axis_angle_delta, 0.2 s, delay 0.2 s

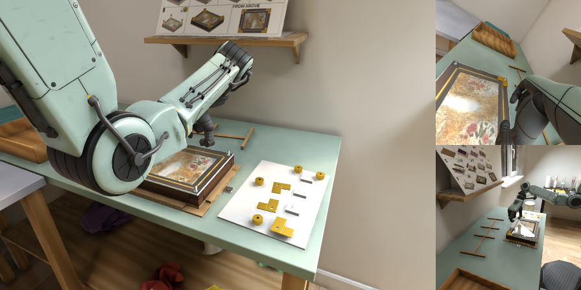R 464 288 78, -3 1 -100, -1 100 1, 28, tips 22 24 129, 22 89 130, 8 52 90, -14 48 79. Base. Camera 114 -280 411, 53 71 -46, 79 -61 -3

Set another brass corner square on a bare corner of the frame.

position: 3.4 -9.1 0.0; rotation: -0.03 -0.04 -1.00 18.9; gripper: 2.8; thumb: 0.0 0.0 0.0; index: 0.0 -0.1 0.0; middle: 0.0 0.0 0.0; ring: 0.0 0.1 0.0
